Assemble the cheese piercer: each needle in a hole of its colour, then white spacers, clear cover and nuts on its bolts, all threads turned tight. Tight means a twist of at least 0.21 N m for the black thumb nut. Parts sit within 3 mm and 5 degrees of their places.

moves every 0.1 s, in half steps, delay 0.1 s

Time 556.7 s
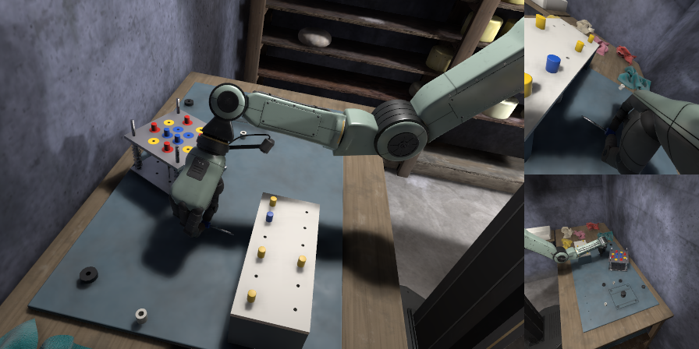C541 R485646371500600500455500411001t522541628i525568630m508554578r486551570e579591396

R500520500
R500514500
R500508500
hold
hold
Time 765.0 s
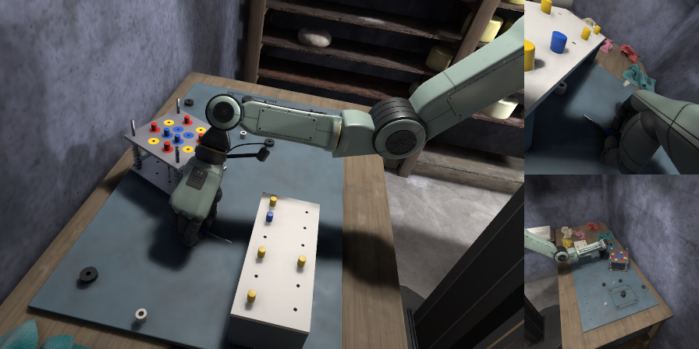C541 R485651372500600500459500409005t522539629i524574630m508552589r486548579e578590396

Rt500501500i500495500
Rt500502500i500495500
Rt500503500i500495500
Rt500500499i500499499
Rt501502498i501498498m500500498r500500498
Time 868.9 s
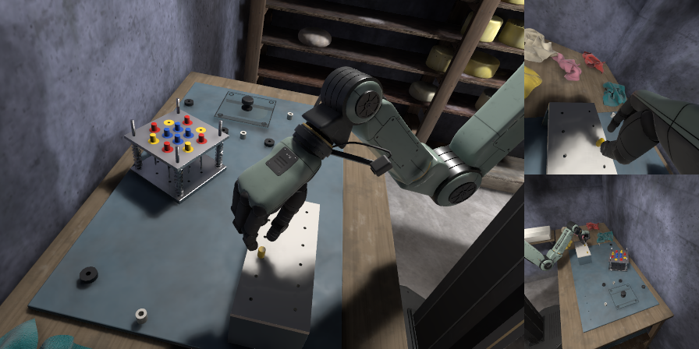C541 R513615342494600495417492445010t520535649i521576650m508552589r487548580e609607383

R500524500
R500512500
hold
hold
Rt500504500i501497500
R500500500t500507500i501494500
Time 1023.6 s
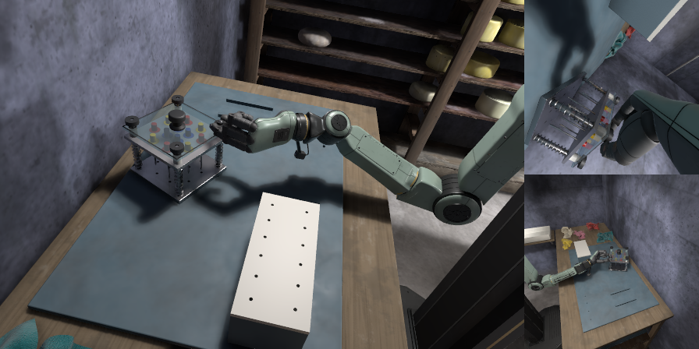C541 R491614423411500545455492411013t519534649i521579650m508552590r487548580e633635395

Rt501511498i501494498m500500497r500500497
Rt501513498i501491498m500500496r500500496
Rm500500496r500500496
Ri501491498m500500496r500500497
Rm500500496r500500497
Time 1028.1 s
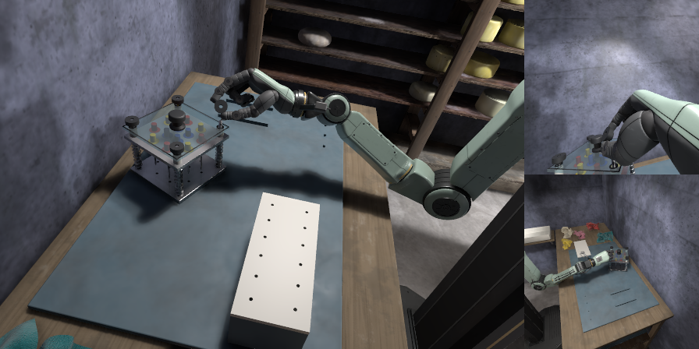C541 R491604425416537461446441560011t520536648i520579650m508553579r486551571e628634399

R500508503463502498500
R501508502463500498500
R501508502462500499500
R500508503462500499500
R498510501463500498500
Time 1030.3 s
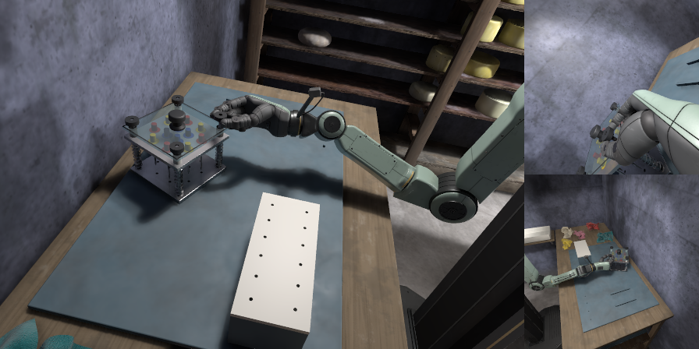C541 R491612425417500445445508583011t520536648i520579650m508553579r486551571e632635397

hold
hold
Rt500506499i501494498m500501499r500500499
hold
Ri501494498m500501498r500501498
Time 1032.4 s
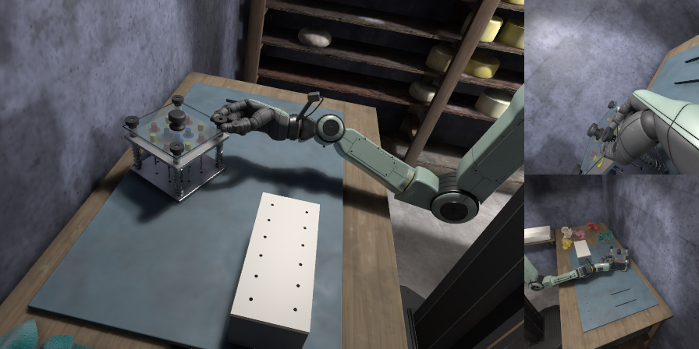C541 R491614425417500445445508583014t519534649i520580649m508554577r486552568e632635396

Rt500495500i500505500m500500501r500500501
Rt500494499i499506500m500499506r500498505
Ri499504500m500498509r500499506
Rt500498500m500499508r500499506
Rm500500506r500499506
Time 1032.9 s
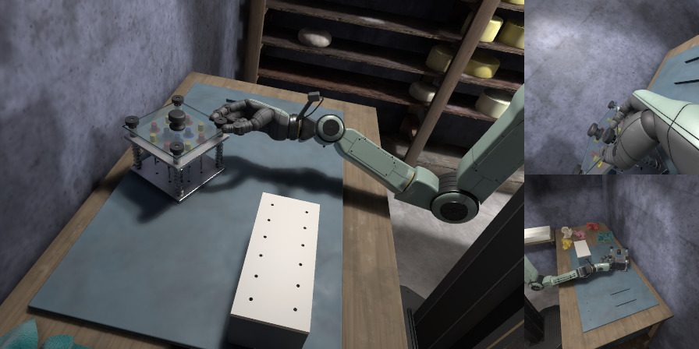C541 R491614425417500445445508583022t519528648i520585649m508552585r486550574e632635397

Rm500500503r500498505
Ri500500501m500500502
hold
R500492500i500500501
R500476500
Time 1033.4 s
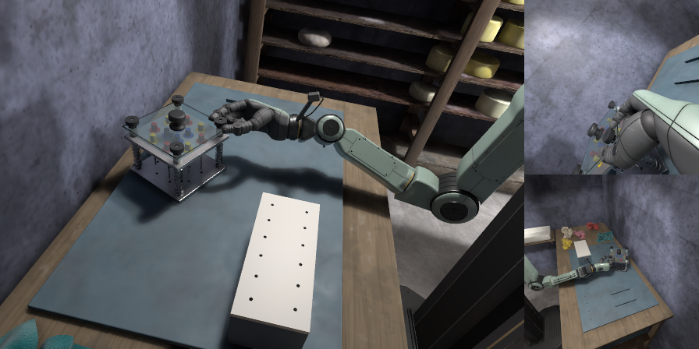C541 R491614425417500445445508583022t519527649i520586650m508552589r486548579e632635397

R500456500i500499500
R500440500
R500438500i500499499
R500450500
R500468500
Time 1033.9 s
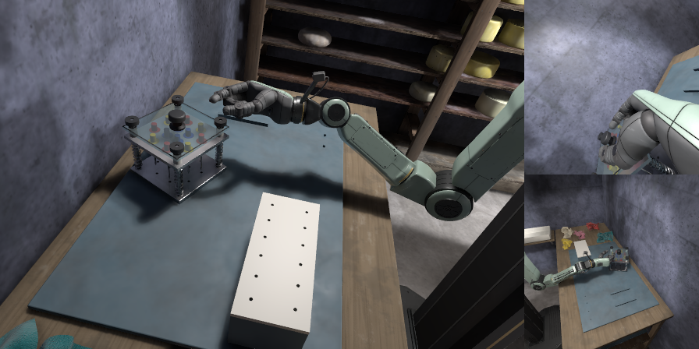C541 R491601425417500445445508583022t519527649i520585650m508552589r486548579e629634398

hold
hold
hold
Rt505502500i500505501m499500502
Rt533517497i499525500m499500517r500499508
Rt557541483i501556489m497534553r498510539
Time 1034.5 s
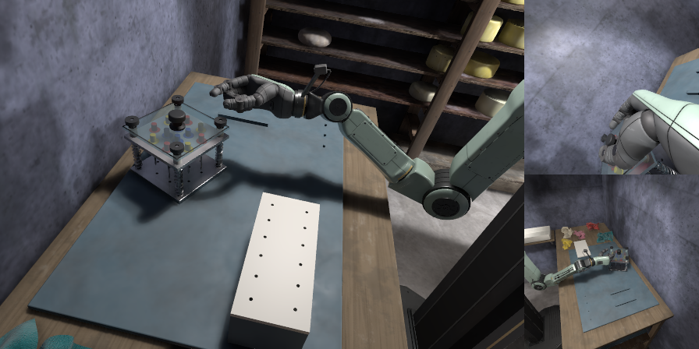C541 R491598425417500445445508583022t521528649i520586650m508552590r486548579e628634399

Rt555562463i510569474m496597551r494559562
Rt523571450i513551473m499619514r491611535
R500498500t489558456i510525482m501586481r492605497
Rt481532476i506509492r499559477
Rt489509495i501499501m501507494r501516489
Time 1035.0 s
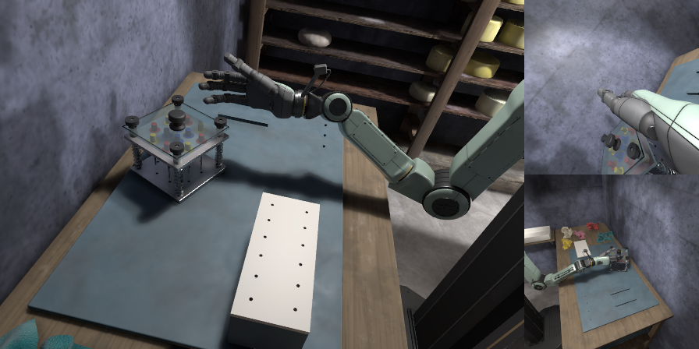C541 R491598425417500445445508583036t582612597i531665623m505669635r477651635e628634399

Rt499492507i494473520m499475515r502493505
Rt495475514i489435532m499419518r502449521
Rt482459513i491408522m501387479r506398498
Rt467450502i498420505m503413446r508401453
Rt466456492i502455495m502463449r506443442
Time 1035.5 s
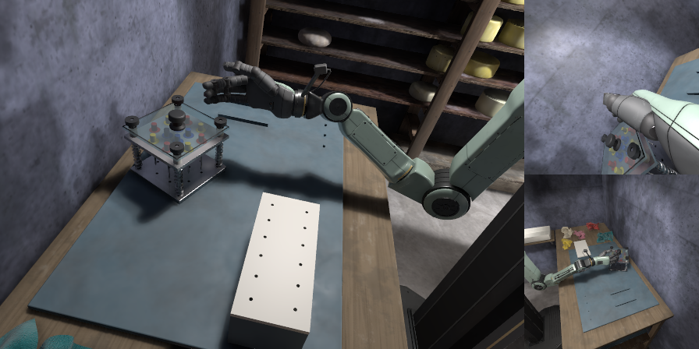C541 R491598425417500445445508583000t562598605i521602654m505589643r480605643e628634399

Rt478474493i501486497
Rt490489496i500497499m501499493
Rt490495496i499503500m500500497r500500493
R496500501506498498500t493498497i500499499m500500498
R487498502518494494500t497500497
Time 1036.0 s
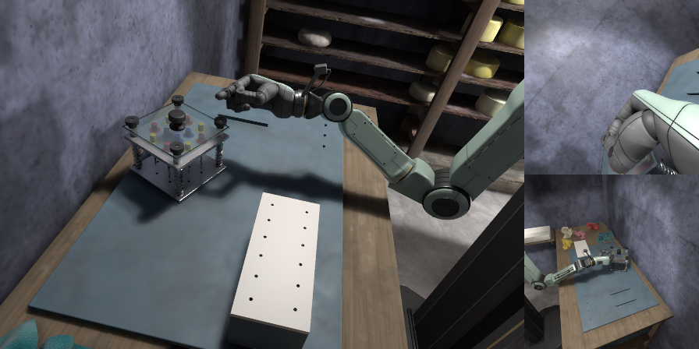C541 R491598425417500445445508583000t531553601i523559649m508552591r486548584e628634399

R478496504527492490500t499501496
R470496507530492487500t499501498
R465496506530490487500t499502497
R462496506530490487500i500502501
R459496506530492487500
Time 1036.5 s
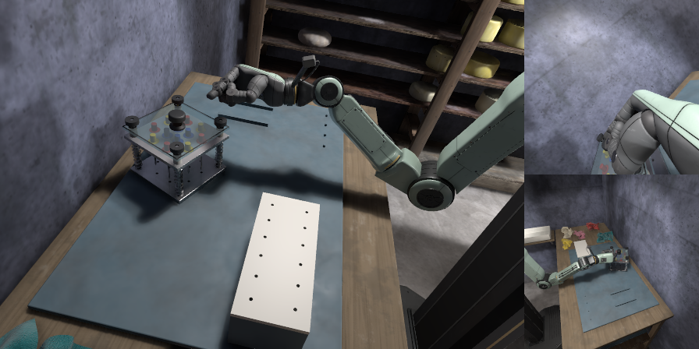C541 R485598426422521441439493579000t528551599i523556648m508552590r486548580e618631404

R456496505532492486500
R456498505532490486500
R455498504530490487500
R455498504530492487500
R454498502532492486500
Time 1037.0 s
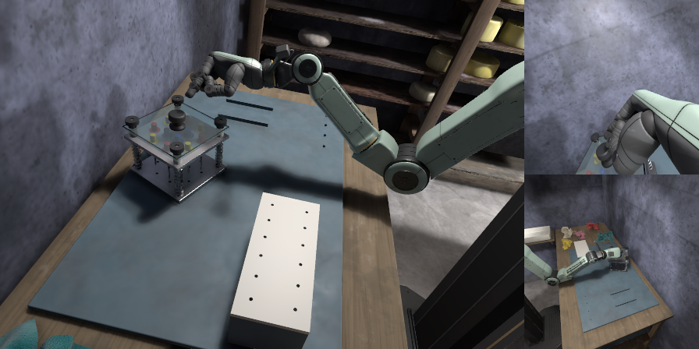C541 R473599427431548445430479568000t527552597i523558649m508552590r486548580e602625410

R453498500532490486500
R451498502532490489500
R454500502532492489500
R454502499532492486500
R456502498532492486500
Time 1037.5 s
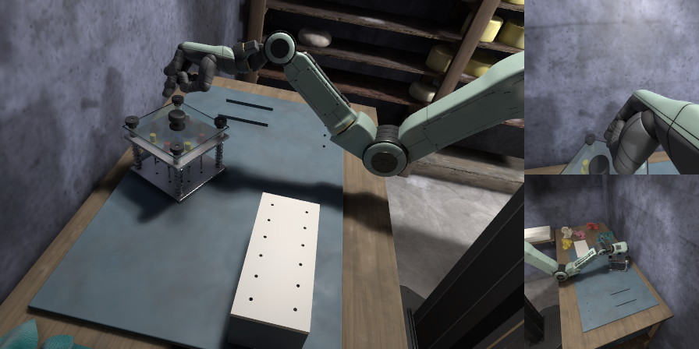C541 R460600428443570457421469553000t527553597i523558649m508552590r486548580e587615413

R455502496532492489500
R456504495532492489500
R460506493530490487500
R464508492530490487500
R466510488532492489500
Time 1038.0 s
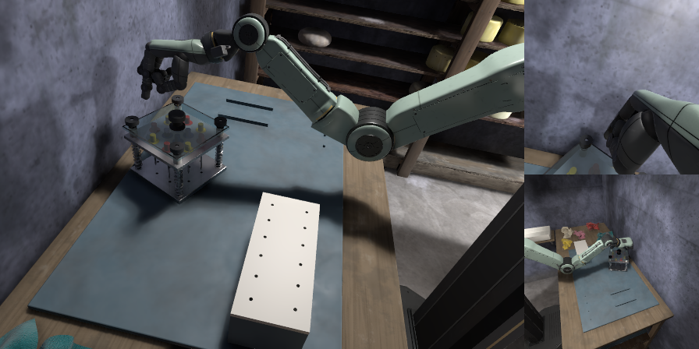C541 R448602428456587477413466536000t527553597i523558649m508552590r486548580e573604413

R472514486530492490500
R481514482526494491500
R490512487517496492500
hold
hold
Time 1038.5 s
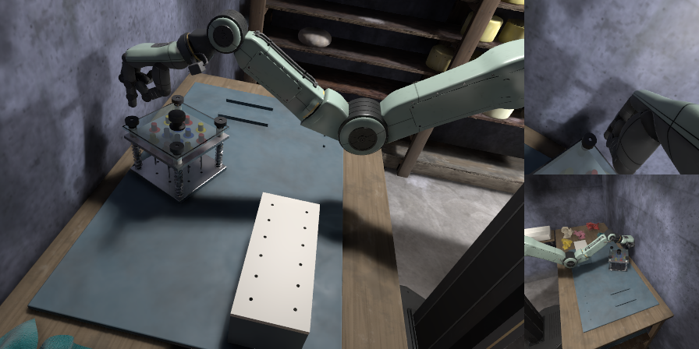C541 R442605425466594497408467521000t527553597i523558649m508552590r486548580e567598408

hold
R500500500
R499502498
R500518500
R504532499
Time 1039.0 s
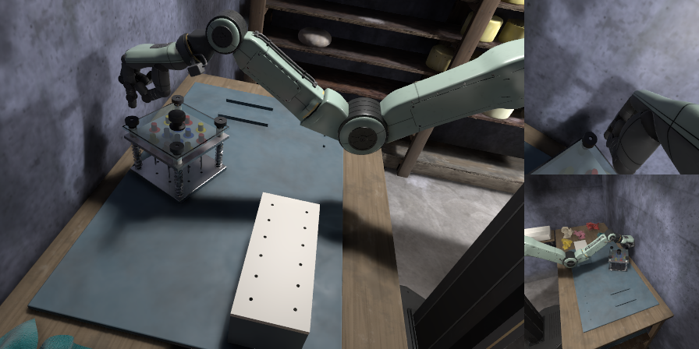C541 R442606425466594497408467521000t527553597i523558649m508552590r486548580e567598408

R520530487
R532518473
R527510462
R510504457
R488502457
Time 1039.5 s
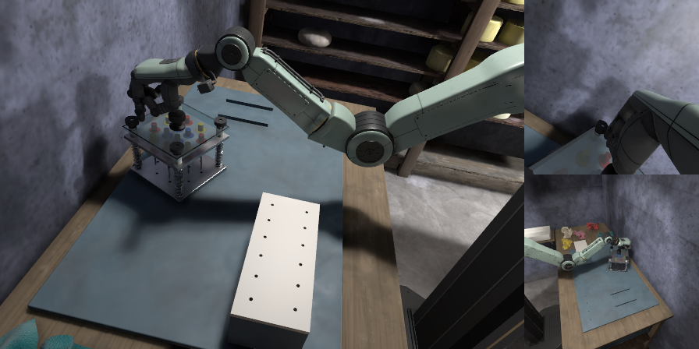C541 R447612421466594497408467521000t527553597i523558649m508552590r486548580e572605406

R468502464
R455502484i499504501
R451498504
R460498530
R477498542i499505502
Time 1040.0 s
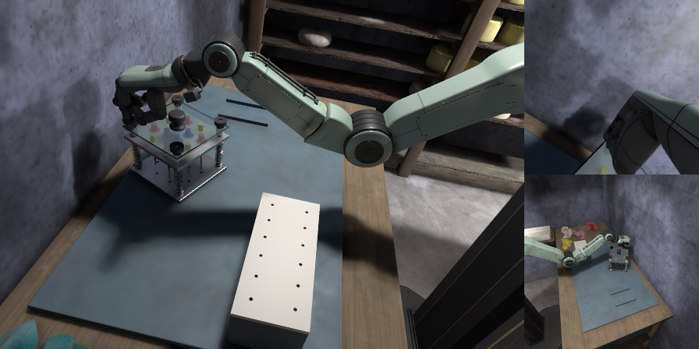C541 R440612413466594497408468520000t527552597i524554648m508552590r486548580e567600403

R504498545i499505502
R526498535i499505502
R539498516i499502501
R542498496
R533500478
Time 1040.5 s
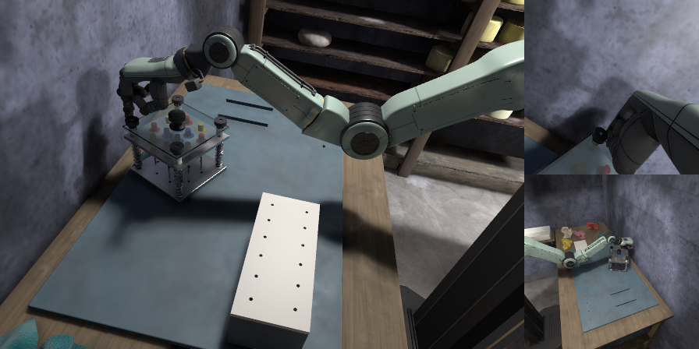C541 R442612422466594497408467521000t527553596i522563650m508552590r486548580e569601407

R522500466i501493498
R502500456i501490497
R478500447i501490497
R457502452500496500500
R447502482i499502501
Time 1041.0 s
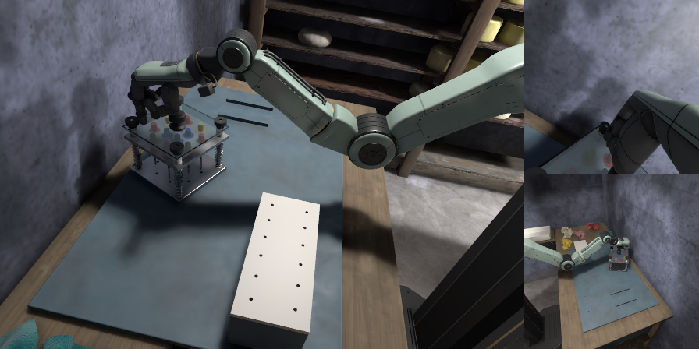C541 R447612417466594497408467522000t527553596i524552647m508552590r486548580e572605403

R454500519i499505502
R471498542i499503501
R496496545i499503501
R517496540i499503501
R534498522i500499500
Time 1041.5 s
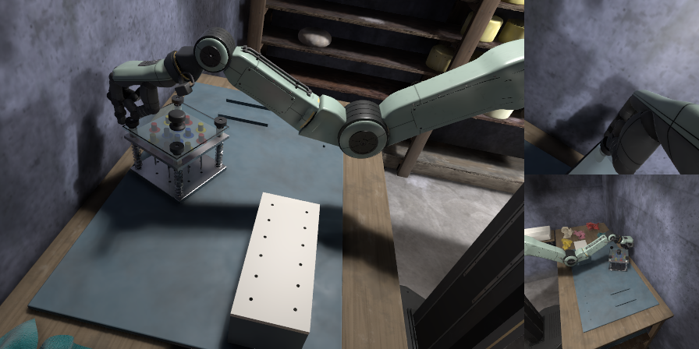C541 R438612419466594497408467520000t527553596i523558649m508552590r486548580e566598405

R542500509i500498499
R526500498i501496499
R510500493
Ri500498499
Ri500497499
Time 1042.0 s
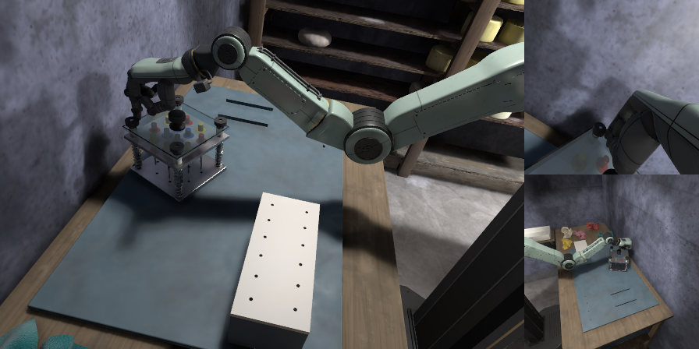C541 R445612423466594497408467521000t527553596i523559649m508552590r486548580e571603407

hold
hold
R506498485
R517500472
R511500462
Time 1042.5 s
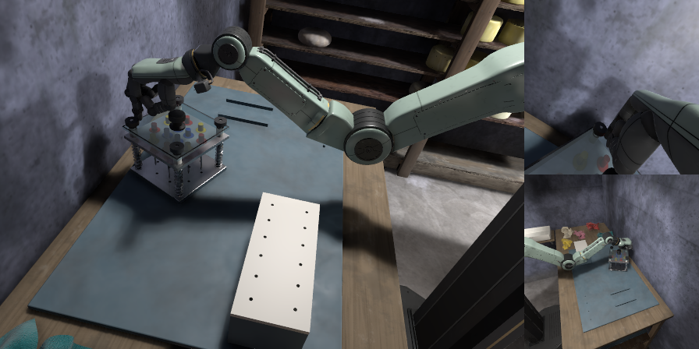C541 R446612422466594498408467521000t527553597i523558649m508552590r486548580e571604406

R494498452
R470500460
R454500479i499503501
R452500503i499505502
R456500525i499506502
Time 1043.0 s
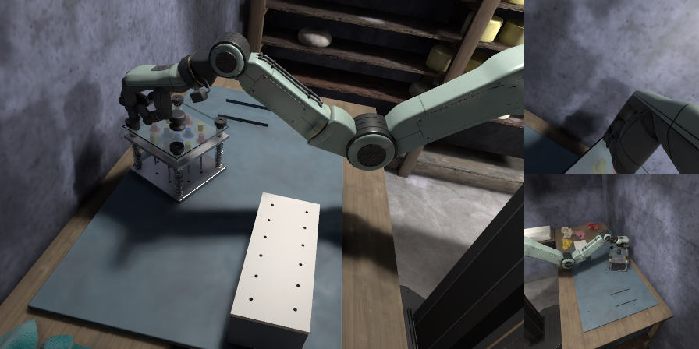C541 R443612413466594497408467520000t527552597i524552647m508552590r486548580e569603402

R476498541i499507502
R498498547
R519498536i500501501
R534498519i500498500
R540500497i500498500
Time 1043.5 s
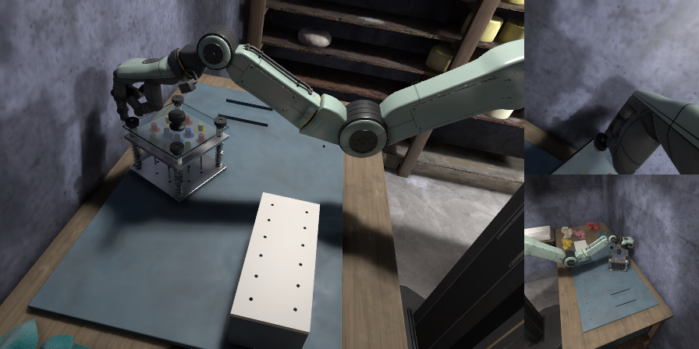C541 R439612422466594497408467520000t527553596i523560650m508552590r486548580e567599406

R538500481
R527500480i501495499
Ri501496499
R499498488i501495498
Ri501497499
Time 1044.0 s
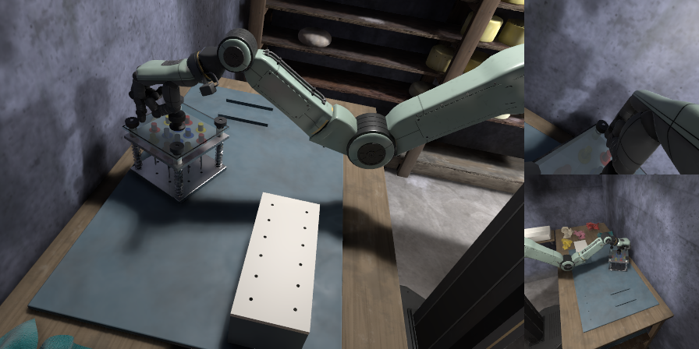C541 R448612421466594498408467521000t527553596i523559649m508552590r486548580e573605405

Ri500497499
Ri500496499
R496500491i500499500
R496500478i500501500
R490500467i499503501
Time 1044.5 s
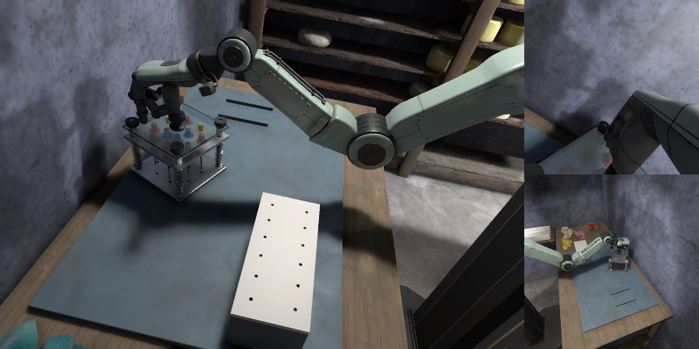C541 R448612420466594498408467520000t527552597i524554648m508552590r486548580e572605405

R476500468i500502501
R464498475
R458494481i499505502
R463484488
R480470493i499505502
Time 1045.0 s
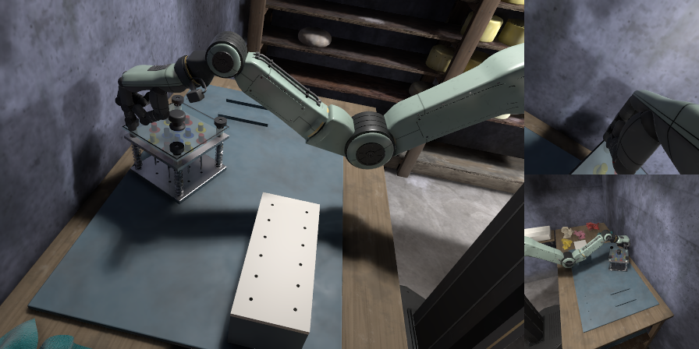C541 R442612412466594497408467520000t527552597i524554648m508552590r486548580e569602402

R496464495i500501500
R502476499
hold
Ri500499500
Ri500498500
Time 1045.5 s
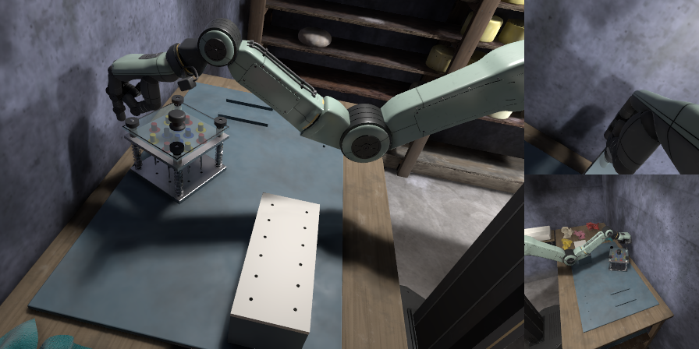C541 R440606411466594497408467520000t527553596i523558649m508552590r486548580e565598402

R505498496500498500500i500499500
R519492488500494500500i500501500
R537488480500490500500
R557486469497486500500
R570486463497484500500
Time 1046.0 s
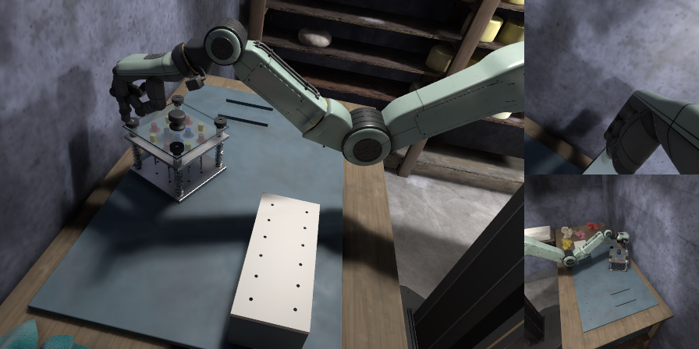C541 R444605409466594496407467516000t527552597i523556649m508552590r486548580e568601401

R575496463500486500500
R568506467502488499500
R550514477500490497500
R530516487499494498500
R512510496
